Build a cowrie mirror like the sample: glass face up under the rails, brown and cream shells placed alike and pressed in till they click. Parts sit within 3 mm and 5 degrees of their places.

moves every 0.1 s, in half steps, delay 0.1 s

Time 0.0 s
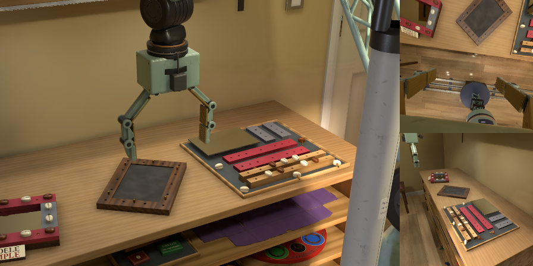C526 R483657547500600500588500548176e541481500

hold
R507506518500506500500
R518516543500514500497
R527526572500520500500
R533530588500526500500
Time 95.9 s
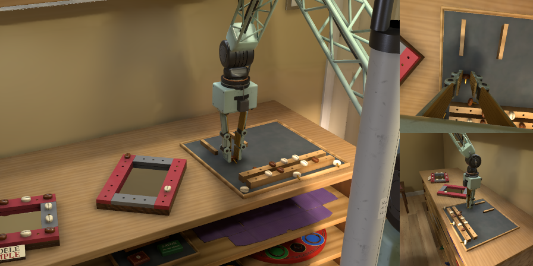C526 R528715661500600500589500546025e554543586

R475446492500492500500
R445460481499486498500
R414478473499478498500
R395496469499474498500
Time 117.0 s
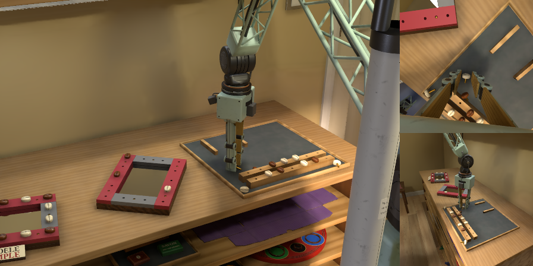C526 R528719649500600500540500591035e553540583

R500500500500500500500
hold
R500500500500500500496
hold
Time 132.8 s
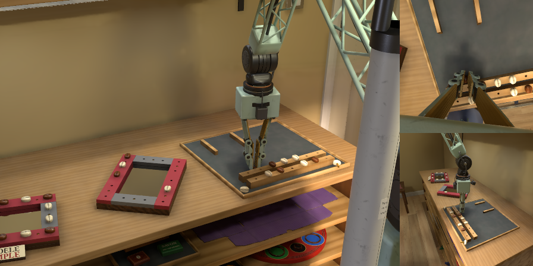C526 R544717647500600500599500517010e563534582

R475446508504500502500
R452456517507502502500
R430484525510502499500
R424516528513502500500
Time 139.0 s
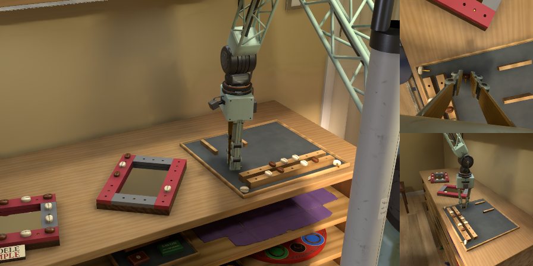C526 R529716650499600500485500599025e553537581

R477446488499502498500
R448460476499504498500
R419478464499506498500
R403496457499508498500
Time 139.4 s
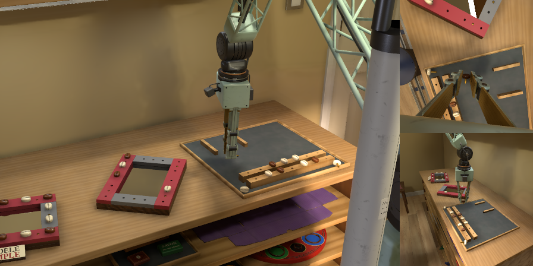C526 R521706646499600501487499599025e548531575

R400498454500508500500
R399500455498508501500
R399500455498508504500
R400500454498508504500
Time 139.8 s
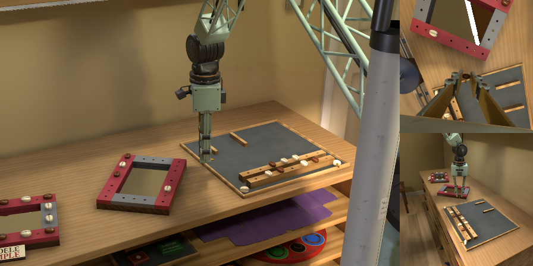C526 R500706636501600501493500600025e534531568

R400500454500508503500
R399500455500508503500
R399502455498508501500
R399500455498508501500
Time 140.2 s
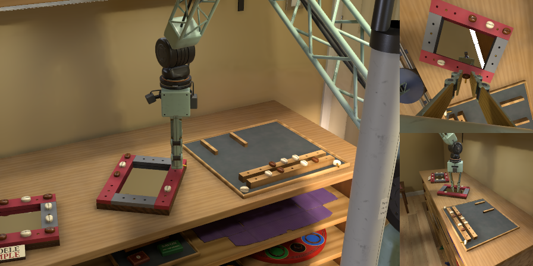C526 R479706626501600501499499600025e521533561

R399500455500508503500
R402500455500508503500
R402500455500508503500
R399500455498508504500
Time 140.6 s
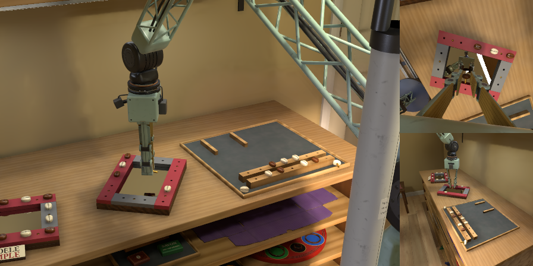C526 R458706616501600501505499600025e509536554

R397500453498508504500
R400502454500508503500
R402502455500508503500
R406504457500508503500
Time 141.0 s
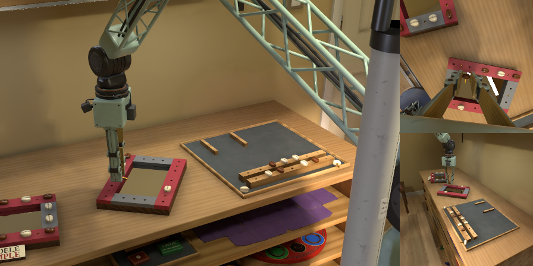C526 R437706606501600500511500599025e497541547

R414508460500508503500
R440518472
R468524487
R490520498
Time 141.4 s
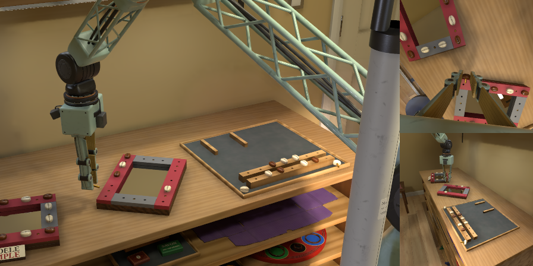C526 R421709599501600500516500599025e489547543

R498514501
R503506500
hold
R500502500
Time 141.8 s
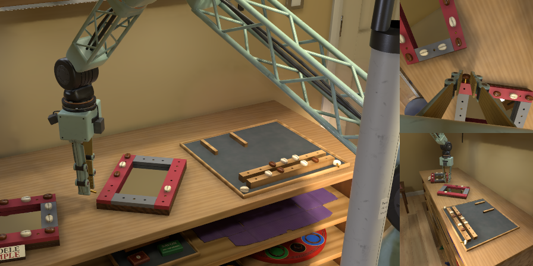C526 R421711599499600500516500599025e489547543

hold
hold
hold
R503520500
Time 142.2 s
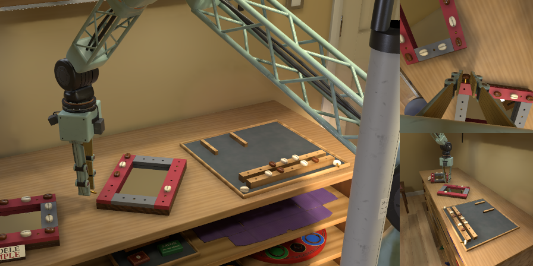C526 R421711599500600500516500599025e489547543

R503540500
R503546500500502500500
R504526499
R507500499
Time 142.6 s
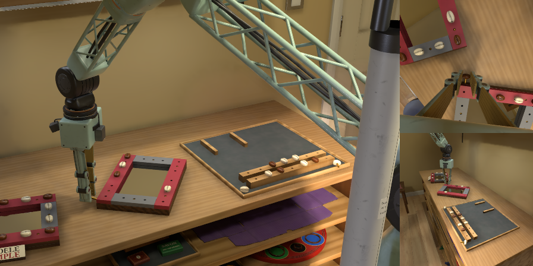C526 R421718599500600500516500599025e487552545

R510480499
R512472498
R513476497
R513482497
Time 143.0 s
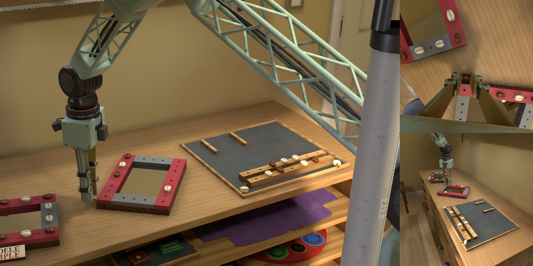C526 R423715598499600500516500599025e490547544

R514484498
R516490497
R516490497
R507478499
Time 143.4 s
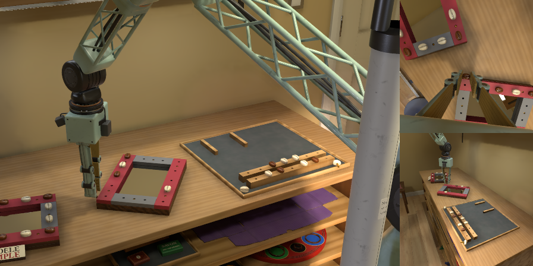C526 R426712598499600500516500599025e492544544

R500464500
R506460498
R516470497
R526484496
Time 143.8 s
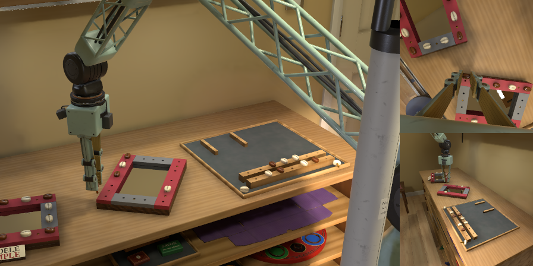C526 R428705598499600500516500599025e494539542

R526494496
R517504499
R507508499
R500508500
